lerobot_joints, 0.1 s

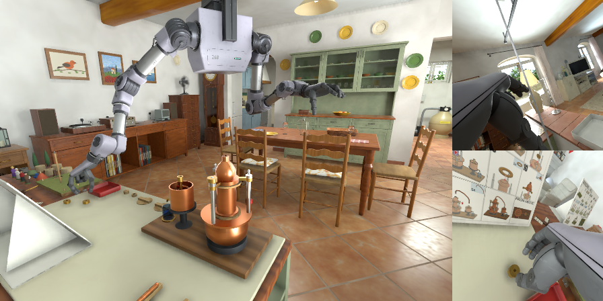R joints -46 39 69 -3 -41 132, 4 -674 76, 1 1 -100, -25 -97 -1, 35, tips 15 21 124, 23 72 125, 5 72 125, -11 40 66, -27 37 60. L joints -20 6 135 11 -35 12, 456 249 426, 66 -26 -71, -75 -13 -65, 96, tips 15 12 123, 26 -105 124, 5 -106 125, -16 -106 122, -40 -102 103. Torso joints 706. Base. Camera 1072 -551 467, -85 46 -25, 48 88 -1
{"right_j1.pos": -45.7, "right_j2.pos": 38.5, "right_j3.pos": 68.8, "right_j4.pos": -3.2, "right_j5.pos": -40.6, "right_j6.pos": 131.5, "right_grip.pos": 37, "right_thumb_x.pos": 14.9, "right_thumb_y.pos": 21.4, "right_thumb_z.pos": 124.1, "right_index_x.pos": 22.7, "right_index_y.pos": 71.9, "right_index_z.pos": 125.5, "right_middle_x.pos": 5.0, "right_middle_y.pos": 71.7, "right_middle_z.pos": 125.2, "right_ring_x.pos": -11.3, "right_ring_y.pos": 40.3, "right_ring_z.pos": 66.0, "right_little_x.pos": -27.0, "right_little_y.pos": 37.3, "right_little_z.pos": 59.5, "left_j1.pos": -20.0, "left_j2.pos": 5.9, "left_j3.pos": 134.8, "left_j4.pos": 11.3, "left_j5.pos": -34.7, "left_j6.pos": 11.7, "left_grip.pos": 100, "left_thumb_x.pos": 15.0, "left_thumb_y.pos": 12.0, "left_thumb_z.pos": 123.1, "left_index_x.pos": 25.9, "left_index_y.pos": -105.4, "left_index_z.pos": 124.4, "left_middle_x.pos": 5.0, "left_middle_y.pos": -106.2, "left_middle_z.pos": 125.3, "left_ring_x.pos": -16.1, "left_ring_y.pos": -106.3, "left_ring_z.pos": 121.7, "left_little_x.pos": -39.7, "left_little_y.pos": -102.0, "left_little_z.pos": 103.2, "t1.pos": 706.0, "forward.pos": 0.0, "left.pos": 0.0, "turn_left.pos": 0.0}

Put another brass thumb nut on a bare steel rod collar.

{"right_j1.pos": -42.3, "right_j2.pos": 36.4, "right_j3.pos": 64.6, "right_j4.pos": -4.9, "right_j5.pos": -39.7, "right_j6.pos": 130.5, "right_grip.pos": 37, "right_thumb_x.pos": 15.0, "right_thumb_y.pos": 21.5, "right_thumb_z.pos": 124.1, "right_index_x.pos": 22.6, "right_index_y.pos": 72.0, "right_index_z.pos": 125.5, "right_middle_x.pos": 5.0, "right_middle_y.pos": 71.3, "right_middle_z.pos": 125.1, "right_ring_x.pos": -11.5, "right_ring_y.pos": 40.4, "right_ring_z.pos": 65.2, "right_little_x.pos": -27.0, "right_little_y.pos": 37.4, "right_little_z.pos": 59.0, "left_j1.pos": -20.0, "left_j2.pos": 5.8, "left_j3.pos": 134.8, "left_j4.pos": 11.4, "left_j5.pos": -34.6, "left_j6.pos": 11.6, "left_grip.pos": 100, "left_thumb_x.pos": 15.0, "left_thumb_y.pos": 12.0, "left_thumb_z.pos": 123.1, "left_index_x.pos": 25.9, "left_index_y.pos": -105.4, "left_index_z.pos": 124.4, "left_middle_x.pos": 5.0, "left_middle_y.pos": -106.2, "left_middle_z.pos": 125.3, "left_ring_x.pos": -16.1, "left_ring_y.pos": -106.3, "left_ring_z.pos": 121.7, "left_little_x.pos": -39.7, "left_little_y.pos": -102.0, "left_little_z.pos": 103.2, "t1.pos": 706.1, "forward.pos": -0.1, "left.pos": 0.0, "turn_left.pos": 0.0}
